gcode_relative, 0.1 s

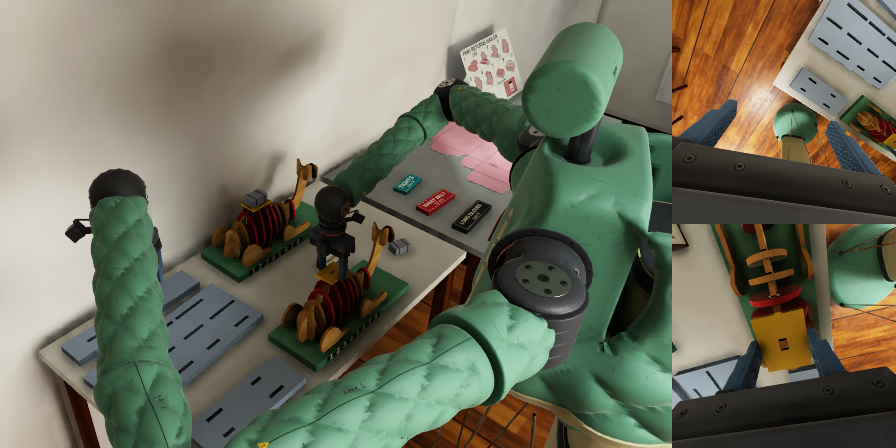R 539 -239 194, -5 2 -100, -94 34 5, 55. L 718 307 513, 0 0 -100, 0 -100 0, 110. Base. Camera 156 990 1296, 24 -77 -59, -94 -32 4

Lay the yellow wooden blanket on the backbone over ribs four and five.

T1 G91 G1 X0.7 Y-0.3 Z-6.7 A0.0 B-0.4 C0.0 S45.4
